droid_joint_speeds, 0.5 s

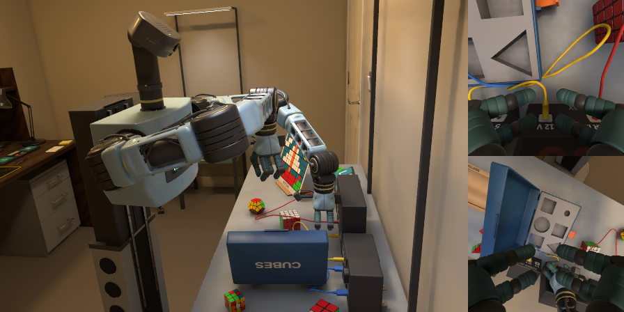R joints 107 11 -91 104 -73 89 152, 347 44 290, 0 -1 -100, -52 86 -1, 23, tips 19 -20 109, 19 19 109, -19 20 109, -19 -20 109. L joints 92 40 -117 94 -90 64 149, 484 190 68, 0 0 -100, -10 99 0, 23, tips 19 19 109, 19 -20 109, -19 -19 109, -19 20 109. Torso joints 721. Base. Camera 577 -913 701, -30 90 -32, 95 29 -8

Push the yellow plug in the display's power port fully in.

[0.00, 0.00, 0.00, 0.00, 0.00, 0.00, 0.00, 0.80, 0.000, 0.000, 0.000, 0.000, 0.000, 0.000, 0.000, 0.000, 0.000, 0.000, 0.000, 0.000, -0.12, -0.06, -0.02, -0.10, -0.05, -0.09, 0.00, 0.80, 0.000, 0.000, 0.000, 0.000, 0.000, 0.000, 0.000, 0.000, 0.000, 0.000, 0.000, 0.000, 0.000, 0.000, 0.000, 0.000]
